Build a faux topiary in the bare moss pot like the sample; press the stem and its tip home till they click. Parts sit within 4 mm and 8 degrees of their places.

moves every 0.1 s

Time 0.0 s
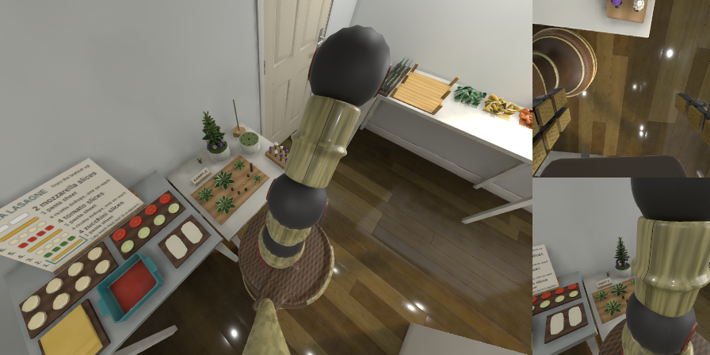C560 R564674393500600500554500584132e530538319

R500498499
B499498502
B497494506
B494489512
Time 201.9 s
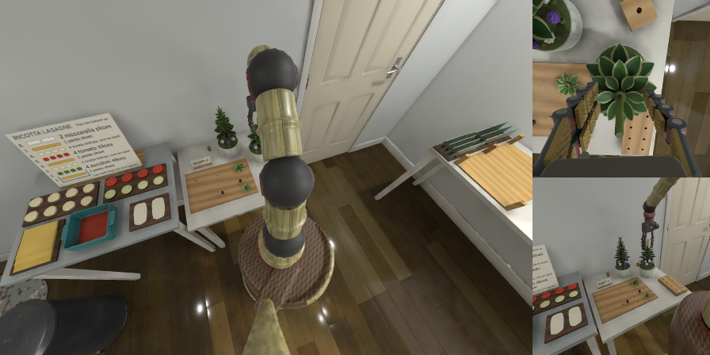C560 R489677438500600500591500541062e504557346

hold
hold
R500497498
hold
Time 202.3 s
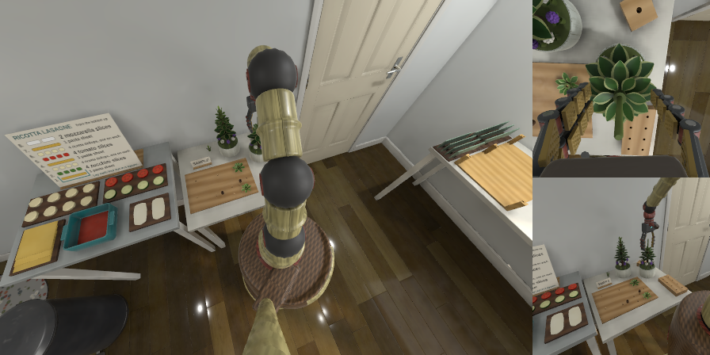C560 R489677437500600500591500541080e504557346

hold
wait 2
R500494498
R501488498
R501478498
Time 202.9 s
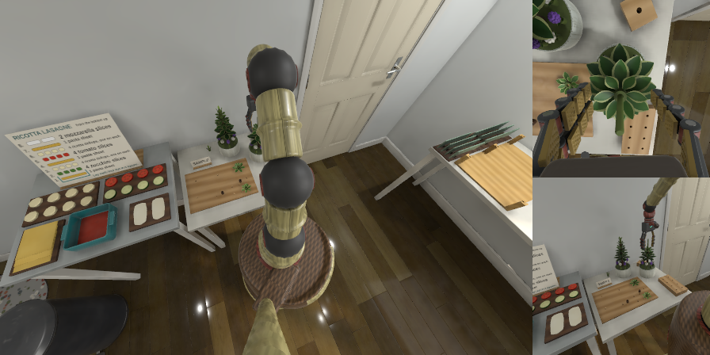C560 R489675437500600500591500541080e504556345

R501469499
R500459499
R499454498
R497457494
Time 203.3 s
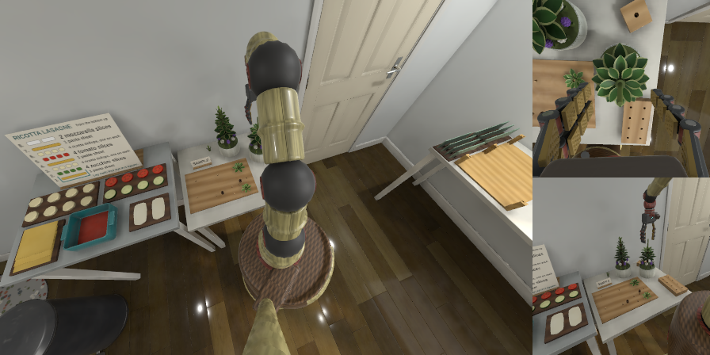C560 R489659437500600500591500541080e504551340

R495465490500500500460
R490479484500500500460
R485491477500500500460
R479506469
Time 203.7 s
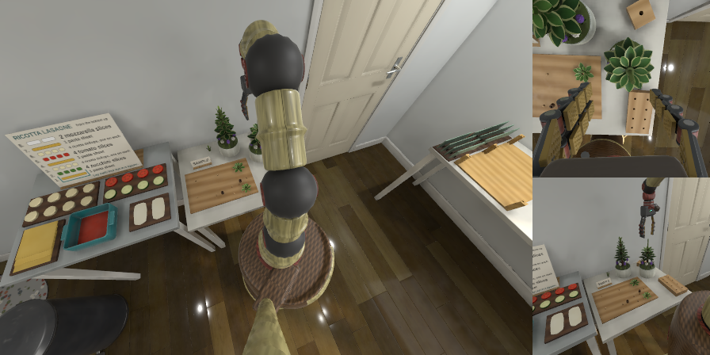C560 R485650431500600501591500541074e503546333

R475517465499499500460
R474526463499499500462
R475530463500499501500
R476533463500498501500
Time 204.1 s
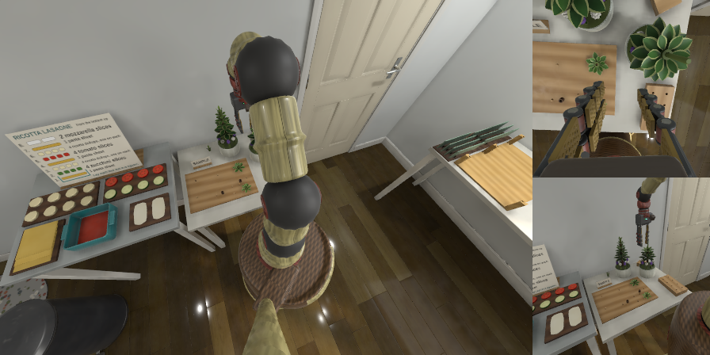C560 R474660416500600500591500543040e501544326

R476534464
R476536465499499500500
R476537466500498500500
R477537466500498501500
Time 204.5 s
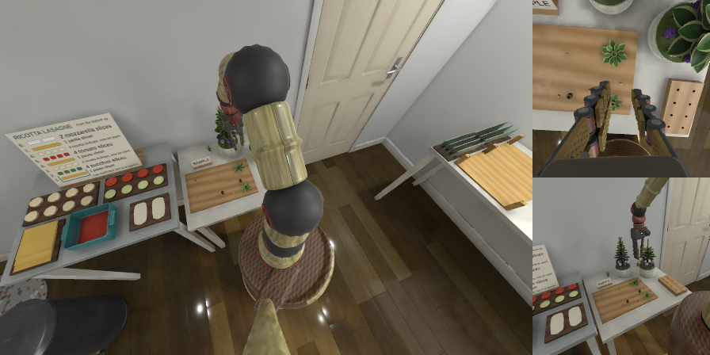C560 R463677402501600500589499545028e496546323

R478537466500498501500
R478537466500498501500
R477537466
R477538467500499501500
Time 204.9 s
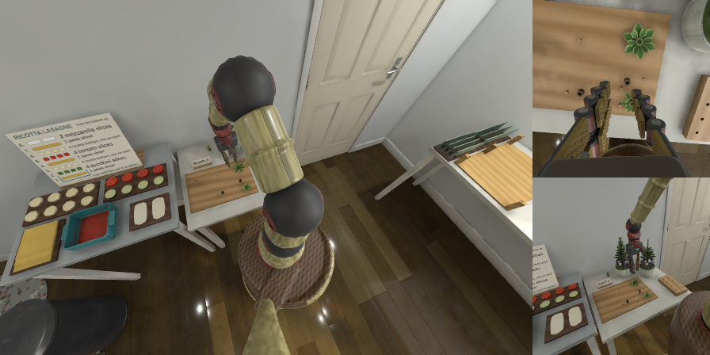C560 R453694387500600501588500547028e490550323

R478538467
R478539468500499501500
R478538468
R480536471499499501500
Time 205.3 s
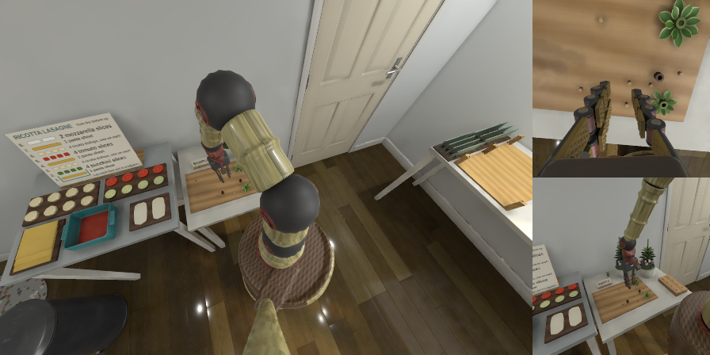C560 R443711374500600501588499548028e481557325

R483533475
R488527481500499501500
R491520486
R495513492
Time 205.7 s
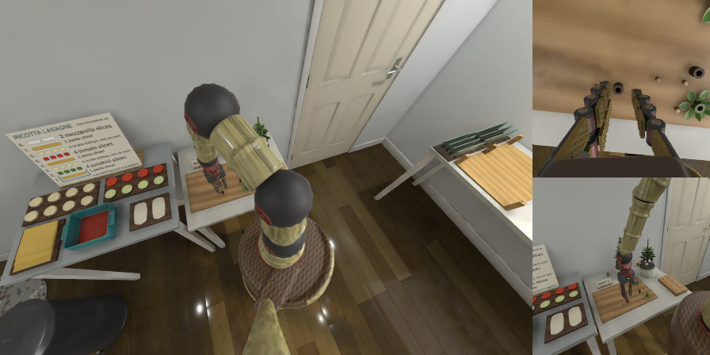C560 R438724365500600500587500549028e473564326

R498506497
R500501500
R501499500
hold
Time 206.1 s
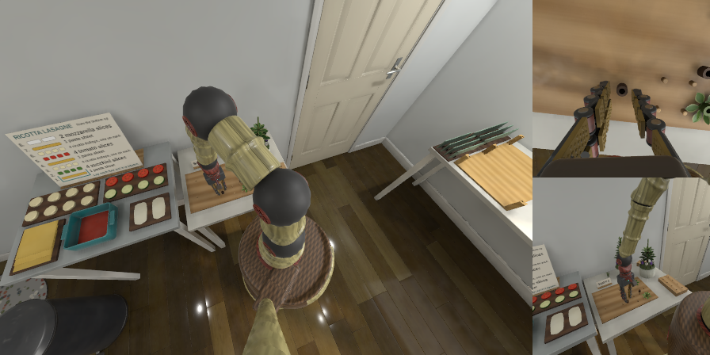C560 R437726364500600500587500549028e472565327

hold
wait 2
R501499501
hold
R501499500
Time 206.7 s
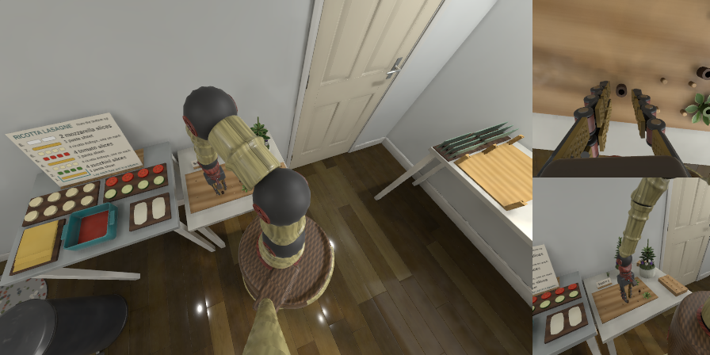C560 R437726365499600500587500549028e472565327

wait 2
R501502499
R501506500500500499500
R501510500
R501512500500500500496
